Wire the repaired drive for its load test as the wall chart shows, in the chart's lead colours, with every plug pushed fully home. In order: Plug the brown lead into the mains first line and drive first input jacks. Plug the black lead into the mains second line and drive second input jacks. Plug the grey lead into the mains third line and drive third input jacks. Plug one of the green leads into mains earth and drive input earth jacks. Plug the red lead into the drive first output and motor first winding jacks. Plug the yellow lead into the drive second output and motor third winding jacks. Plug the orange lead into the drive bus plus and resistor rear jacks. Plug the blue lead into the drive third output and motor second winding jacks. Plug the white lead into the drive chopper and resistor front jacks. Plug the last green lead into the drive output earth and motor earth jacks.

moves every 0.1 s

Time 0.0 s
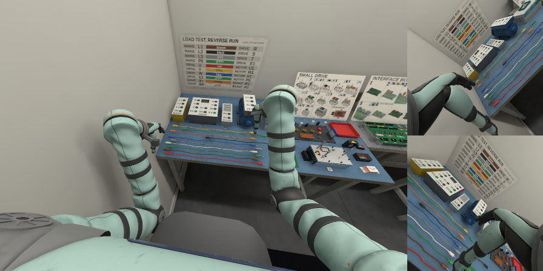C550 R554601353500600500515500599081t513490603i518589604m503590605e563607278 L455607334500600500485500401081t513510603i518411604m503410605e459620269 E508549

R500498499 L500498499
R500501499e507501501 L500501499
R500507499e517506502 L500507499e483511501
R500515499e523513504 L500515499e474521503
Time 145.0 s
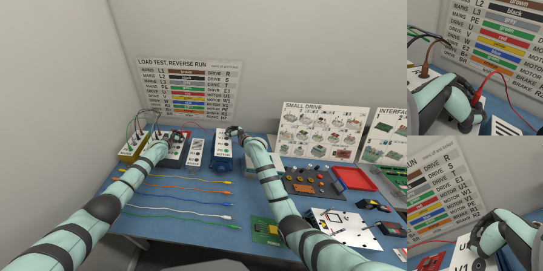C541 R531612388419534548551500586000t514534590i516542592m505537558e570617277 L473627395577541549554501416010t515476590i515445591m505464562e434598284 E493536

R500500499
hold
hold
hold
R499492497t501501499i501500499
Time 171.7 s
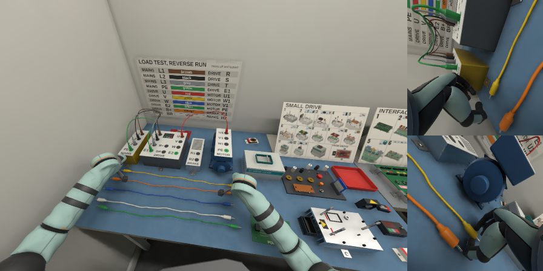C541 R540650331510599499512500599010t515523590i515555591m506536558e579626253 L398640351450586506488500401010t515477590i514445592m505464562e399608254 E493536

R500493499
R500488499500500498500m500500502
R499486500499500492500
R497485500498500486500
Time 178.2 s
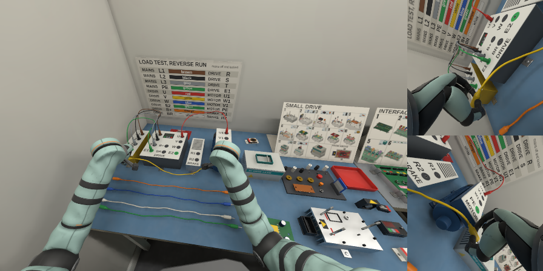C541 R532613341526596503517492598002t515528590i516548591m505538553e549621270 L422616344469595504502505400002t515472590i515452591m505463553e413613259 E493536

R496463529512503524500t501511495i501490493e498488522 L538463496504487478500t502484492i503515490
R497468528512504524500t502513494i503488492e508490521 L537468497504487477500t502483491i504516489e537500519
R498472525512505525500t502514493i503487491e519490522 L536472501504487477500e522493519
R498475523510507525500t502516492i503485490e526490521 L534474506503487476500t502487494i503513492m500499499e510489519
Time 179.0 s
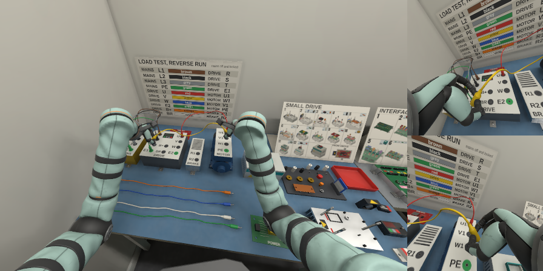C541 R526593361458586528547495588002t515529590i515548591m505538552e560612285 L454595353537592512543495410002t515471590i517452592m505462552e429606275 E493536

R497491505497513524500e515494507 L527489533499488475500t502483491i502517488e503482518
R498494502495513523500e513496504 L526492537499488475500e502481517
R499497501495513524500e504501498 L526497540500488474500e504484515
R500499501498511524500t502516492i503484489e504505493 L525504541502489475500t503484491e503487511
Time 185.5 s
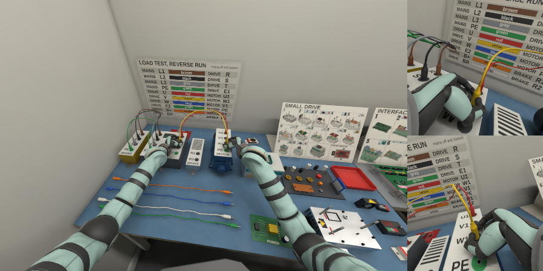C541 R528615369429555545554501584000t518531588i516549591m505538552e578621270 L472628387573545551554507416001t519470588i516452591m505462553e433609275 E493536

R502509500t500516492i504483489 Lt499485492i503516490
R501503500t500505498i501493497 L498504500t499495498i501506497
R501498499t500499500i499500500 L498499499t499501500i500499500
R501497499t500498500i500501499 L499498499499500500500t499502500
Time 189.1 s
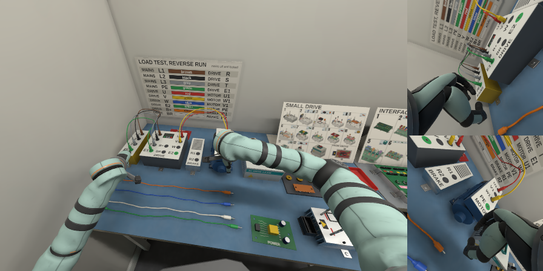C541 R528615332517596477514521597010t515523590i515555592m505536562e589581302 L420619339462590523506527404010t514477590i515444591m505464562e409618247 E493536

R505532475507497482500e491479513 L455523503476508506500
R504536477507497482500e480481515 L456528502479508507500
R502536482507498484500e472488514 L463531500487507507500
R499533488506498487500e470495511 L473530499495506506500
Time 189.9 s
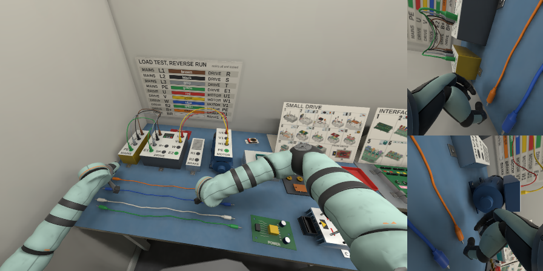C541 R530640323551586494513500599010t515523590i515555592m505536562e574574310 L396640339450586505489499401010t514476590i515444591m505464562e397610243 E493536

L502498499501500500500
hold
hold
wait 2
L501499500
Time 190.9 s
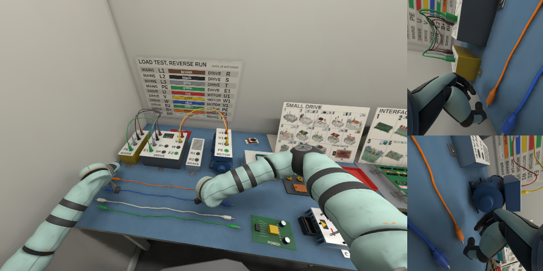C541 R530640323550586494512500599010t515523590i515555592m505536562e574574310 L396641339450586506489500401010t514476590i515444591m505464562e397611243 E493536

R501504499500501500500 L501503499500501500500
R502510498500502500500 L501509499500502500500
R502514498500502500500 L501513499500502500500
R502515499500502500500 L502514499500502500500
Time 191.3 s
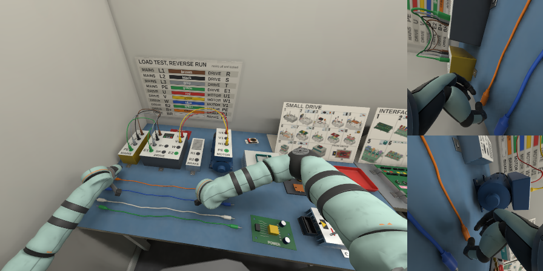C541 R530645323550586492515500599010t515523590i515555592m505536562e574577309 L397646339450586507486500401010t514476590i515444591m505464562e397611242 E493536

R501513499 L502512499
R501509499 L501509499
R501505499 L500505499
R500503499 L500502499
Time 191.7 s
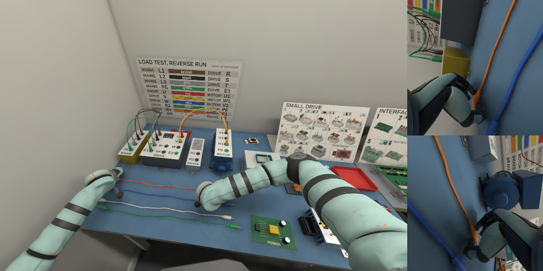C541 R531650323550586492516500599010t515523590i515555592m505536562e573581308 L397650339450586507485500401010t514476590i515444591m505464562e397612242 E493536

L501501499
L501499499
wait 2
Rt500503500i500498500 Lt501498501i500502501
Rt500505500i500495500 Lt500495501i500504501
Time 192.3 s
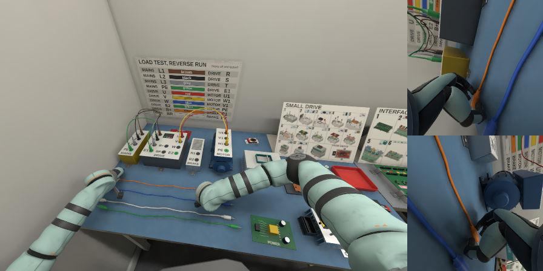C541 R530650323550586492516500599009t514525590i515555591m505536562e573581308 L397650339450586507485500401009t514476590i515445591m505464562e398612242 E493536

hold
Lt500497500i500505500
Ri500495500 Li501505500
Rt500496500 Lt501499500i501505500
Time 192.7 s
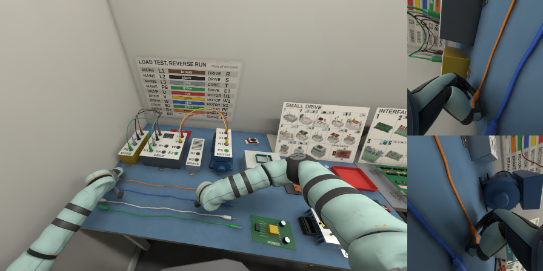C541 R530650323550586492516500599003t514528590i515552591m505536562e573581308 L397650339450586507485500401004t514472591i515449592m505464562e397612242 E493536

Rt501500499i501497499 Lt501500499i501503499
R501500498t502508495i502492495m500500498 L500500499t501492495i502509495m500500498
Rt502517491i503487491m500500497 Lt502486491i503514490m500500497
Rt502517491i503486491 Lt502484490i503515490
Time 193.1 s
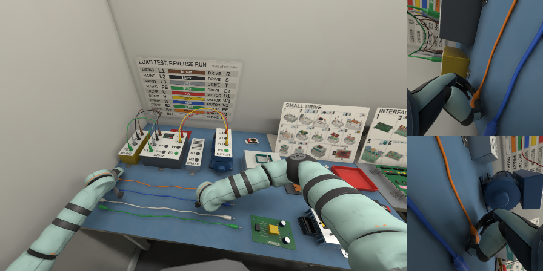C541 R530650323550586492516500599002t515528589i516549590m505536561e573581308 L397650339450586507485500401002t515471590i516451591m505464561e398612242 E493536

Rt502517491i503485491m500500497 Lt502483491i503517490m500500497
Rm500500497 Lt501487494i502513493m500500497
Ri503484491 Lt501492497i502509496
R501497499m500500497 L500497499m500500497
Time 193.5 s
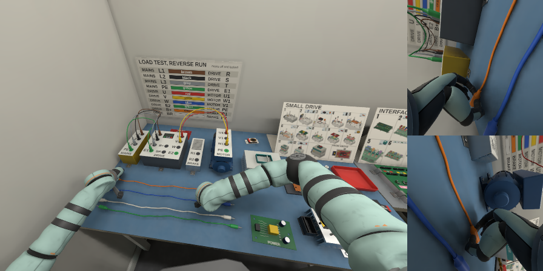C541 R530650323550586492516500599002t515529590i516549591m505536557e573581308 L397650339450586507485500401001t514471589i517451591m505464557e398612242 E493536

R501494499 L501495499t502490495i501511494
R500488500t502515492i503486491m500500497 L502488499t501491495i500510494m500500497
R499482500t501510495i502490494 L503481499t501494497i500508496
R498479499t501506497i501493496m500500498 L503478499
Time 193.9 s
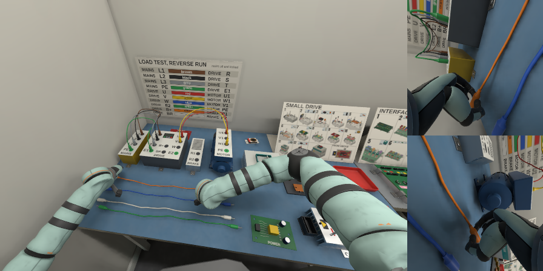C541 R530644323550586492516500599001t515529589i519548591m505536554e573578309 L397644339450586507485500401001t515471589i515451591m505464554e397611242 E493536

R497479499m500501498 L503479498m500499499
R498486499e495484506 L502486499t501493497m500499499
Re495488505
hold
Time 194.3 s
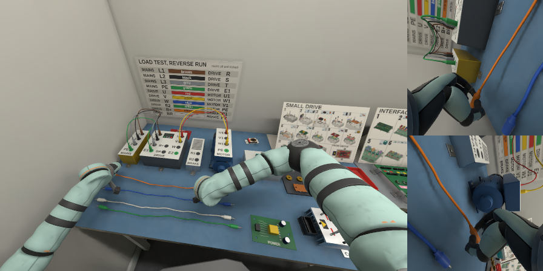C541 R529640323550586492516500599002t515528589i515549591m505537552e571571312 L398640339450586507485500401002t515472590i515451591m505463553e397611243 E493536

hold
hold
R501498499
R500496500 L502495498
R497482502500500502500 L506483498502498500500
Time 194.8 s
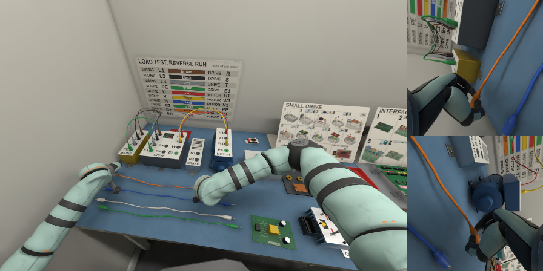C541 R529639323550586492516500599002t515528589i515549591m505537552e571570312 L398639339450586507485500401002t515472590i515451591m505463553e396610243 E493536

R493466505499500504500e499470506 L512468498503496498500
R488454510499500508500t501508497e503460506 L520455498505492495500
R484447515501500514500t501510496i502491494e512466502 L527447498507489491500t501492497i502509495
R482448519502500520500t501512495i502489493e522481497 L532447497508486487500t501490496i502510494
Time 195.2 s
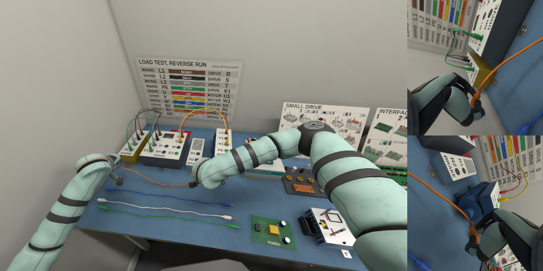C541 R523621327538592492515502599002t515528589i515549591m505537552e574556314 L406622338457590509497508400002t515472590i515451591m505463553e402613247 E493536

R481452522504500524500t501510496i502491494 L535450498508484484500t502488495i503512493
R482459523505500526500t501511495i501489493 L536455500509483482500t502486493i503513491
R482466523505501526500t503512494i499487491e522514493 L535461501509483482500t502485492i503515490
R483471523506504526500t503514493i501485490 L534467504509484481500t503483491i504516489e541498528
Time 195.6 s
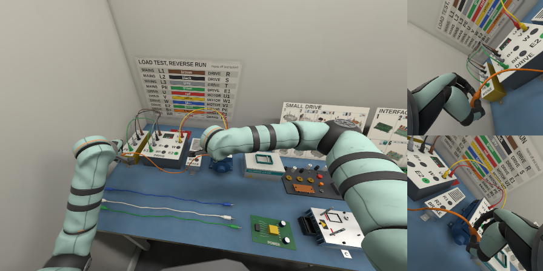C541 R513603338502600498515502599001t514529589i518549591m505537552e584555311 L422603338479597514525519405001t515471590i515451591m505463553e422616260 E493536

R484475523506507526500t504516492i501484489 L532471508509485481500e526491524
R485478523506509525500 L530475512508485480500i504517489e516488522
R486483521506512524500 L528481515508486480500t502483491e511488520
R487488520506515522500 L526486520508487481500e504488517
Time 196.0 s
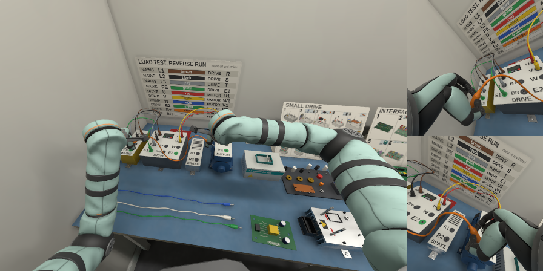C541 R506594347469595507526501597001t514530589i516549591m505537552e587560309 L434593343501597522548519415001t515471590i515452591m505463553e431612270 E493536

R488491520505517521500 L524489523508488481500e498487515
R490494519504518520500 L522493525508489481500e493487513
R491497517504519519500 L520497526507489481500e491487511
R491499516505519519500e486523499 L519500528508490481500e496490509
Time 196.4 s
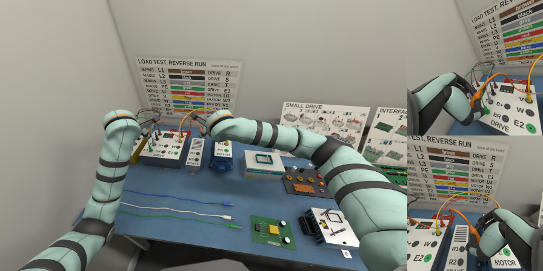C541 R500591358444578527552508585001t515530589i516549591m505537552e584566309 L447590356525589537570509429001t515471590i515452591m505463553e430606276 E493536

R490504517505519518500e481535496 L518504529509490481500e497493506
R490515518507519517500e475550490 L516511529511490480500e496498501
R491526518509518515500e469563480 L513518529513491480500e496504495
R494541514510514509500e471564471 L505529523515493483500e492511486
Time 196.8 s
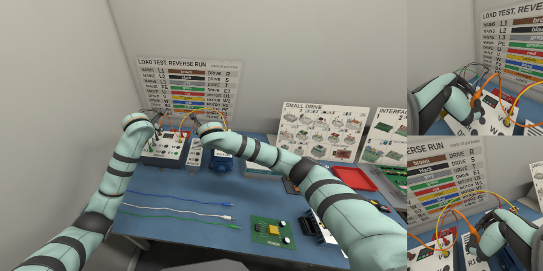C541 R495597367436559550570517569001t515530589i516549591m505537552e573586304 L455594370543572554581497441001t515471590i515452591m505463553e429605276 E493536

R496553509512509503500e477555467 L498537517517496486500e487516479
R497553505515505499500e483544468 L496539510518498490500e487518476
R498546502516503498500e487534471 L496537505518499494500e491516477
R499535500515501498500e490524477 L498531501515500496500i504517488e496513480
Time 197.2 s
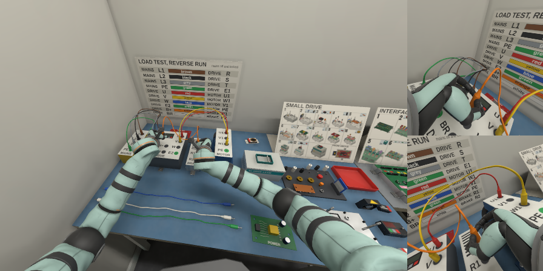C541 R495618372441546567577506564001t515530589i516549591m505537552e566606291 L454610377549549572583499444001t515471590i515452591m505463553e425612267 E493536

R500524499512500498500e492516483 L500523499512500497500e500510486
R500512499507500499500e495509490 L500512499507500499500t502485492i504516489e502505493
R501503499t502511495i502487492m500501500 Lt502489495i503513492m500499499
Rt502507497i502491494m500501499 Lt501493498i502509495
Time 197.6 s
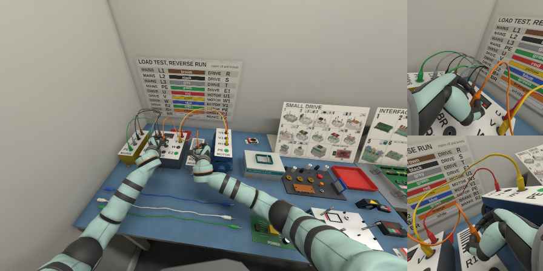C541 R494625372442539571577497564001t515530589i516549591m505538552e564611286 L454616377551539577583503444001t515471590i515452591m505462553e425615263 E493536

Rt502505498i501493495
R500498499
Rm500500501
hold
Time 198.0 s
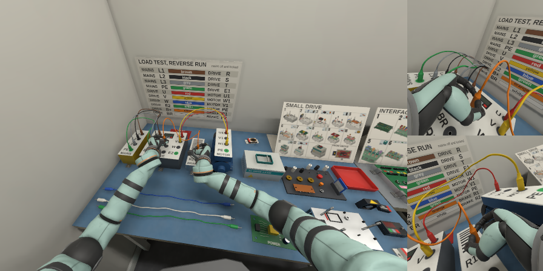C541 R494625372442539571577497564003t516528590i516549591m505538552e564611286 L454617377551539577583503444003t515472591i516452592m505462552e425615263 E493536

hold
hold
R500501499501500500500 L501501499
R500505499501500499500 L501505499500500499500
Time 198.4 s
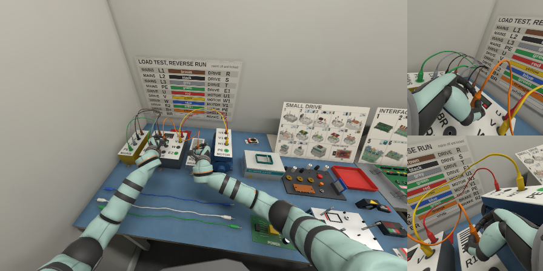C541 R494626372442539572577497564003t516528590i515549590m505538553e564611286 L454617377551539577583503444003t515472591i516452592m505462552e425615263 E493536

R500507500501500499500e495504496 L501508499499500498500
R500509500502500499500e493505494 L501509499
R500508499e495504495 L501508499
R500506498e496502497 L501506499
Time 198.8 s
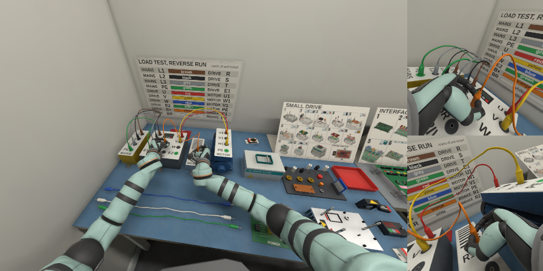C541 R494629372442538572577494564003t516528590i515549590m505538553e562613284 L454621377551539577583501444003t515472591i516452592m505462552e426616262 E493536

R500504499500500499500e497502498 L500504499
R500503499e497501498 L500503499
R500503499t500509496i502491495e498501499 L500502499
R500501500t500511495i502490494e499500500 L500501499t501491496i501510494m500501501
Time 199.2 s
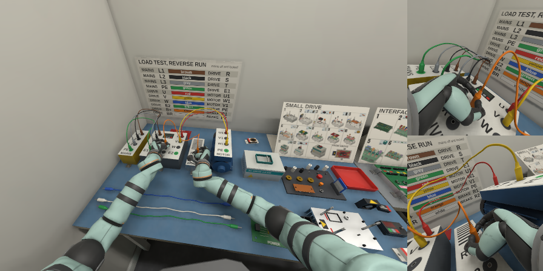C541 R494632372443538573577493564003t517528590i516549590m505538553e561614283 L454623377551539577583501444003t515472591i516452592m505462552e426616262 E493536

Rt500512494i502488493 Lt501489495i501511493
Rt500514494i502486492 Lt502487493i502513491
Rt500515492i503485490 Lt502485492i502514490
Rt500516492i502484490 Lt502483491i501515489
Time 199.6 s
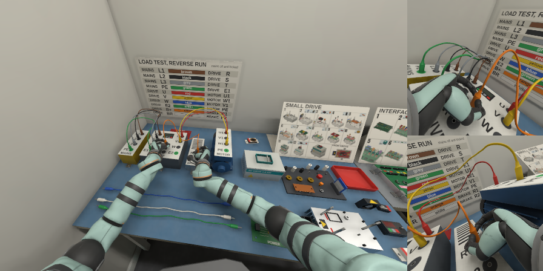C541 R494632373443539572577493564002t516529589i516549591m505538553e560614283 L454623377551539577583501444002t515471590i517452591m505463553e426616262 E493536

Lt502482490i502517488
Li503517488
hold
hold
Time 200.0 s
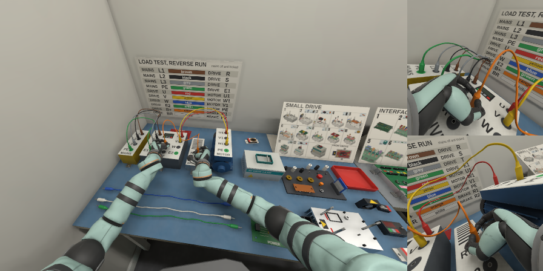C541 R494632373443539572577493564002t516529590i516549591m505538553e561614283 L454623377551539577583501444001t515471590i516452591m505463553e426616262 E493536

L500500499499500499500
hold
L500499499500500500500
hold
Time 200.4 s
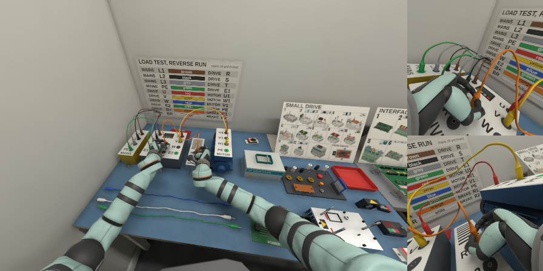C541 R494632372443539572577493564002t516529590i516549591m505538553e560614283 L454623377552539576583500444001t515471590i516452591m505463553e426616262 E493536

hold
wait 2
R501500499499500499500t501519489i504481486 L501500499499500500500t504479488i505520484
R501501499498500498500t501520488i504481485 L501501500t504479487
R500503499497500497500t501521487i504479484 L500503500498500501500i505521483
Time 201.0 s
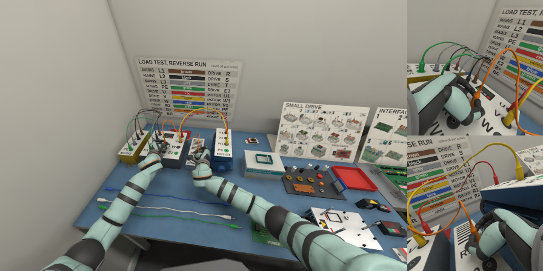C541 R494632372443540572576493564001t516530589i516549591m505538553e561614283 L455624378552539576583500444001t515471590i515452591m505463553e426616262 E493536

R500506499497501496500 L500504500
R501508499t502520488 L500506500
R501508499 L500509499499500500500
R502511500 L499511499
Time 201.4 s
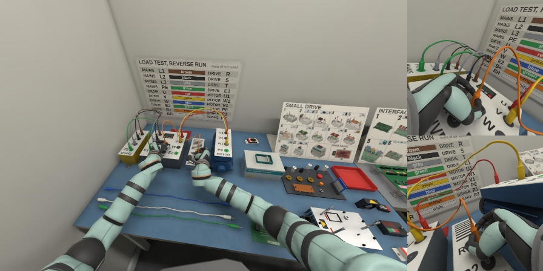C541 R494634373445544571577492564001t517530589i516549591m505538553e559614284 L454625378551541575583500444000t517470589i516452591m505463553e426616263 E493536

R502513501 L499513501
R502514501t500520488i504479485 L499512501
R502513501 L499513501
hold
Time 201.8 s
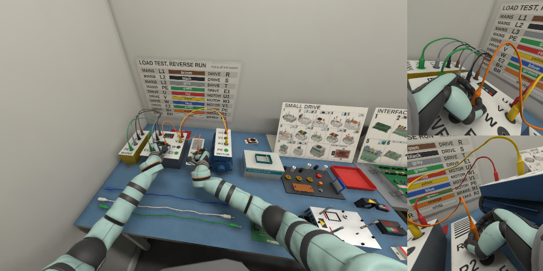C541 R494636374445544572577491564000t520531588i516549591m505538553e558614285 L454628379552541575582500443000t519470588i516452591m505463553e427616265 E493536

R502509501t499515492i503483489 Lt499484492i503517489
R501503500t499505498i501493497 L499504500t499494498i501507497
R501497499t499499500i500499500 L500498499t500501500i500500501
R501496499t499499500i500501500 L500497500t500502500i500499500
